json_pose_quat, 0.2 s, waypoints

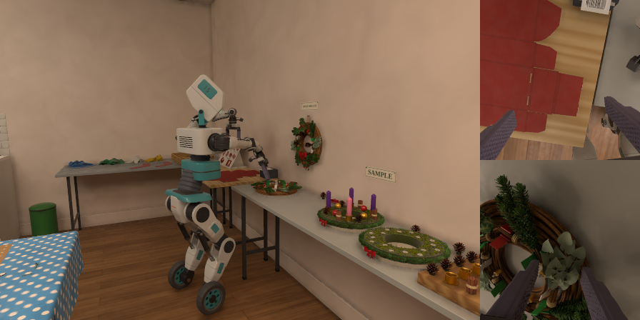R 560 -129 59, -11 -54 -84, 79 46 -40, 61. L 484 194 317, 0 0 -100, 0 -100 0, 128. Base. Camera -1055 -1729 535, 63 76 -14, 77 -64 -2
{"right": {"position": [0.560, -0.129, 0.059], "rotation": [0.076, 0.439, 0.852, -0.275], "gripper": 0.061}, "left": {"position": [0.484, 0.194, 0.317], "rotation": [0.000, -1.000, 0.000, 0.000], "gripper": 0.128}, "base": [0.000, 0.000, 0.000]}

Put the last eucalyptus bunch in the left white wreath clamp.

{"right": {"position": [0.561, -0.129, 0.058], "rotation": [0.094, 0.459, 0.846, -0.256], "gripper": 0.059}, "left": {"position": [0.484, 0.194, 0.316]}}
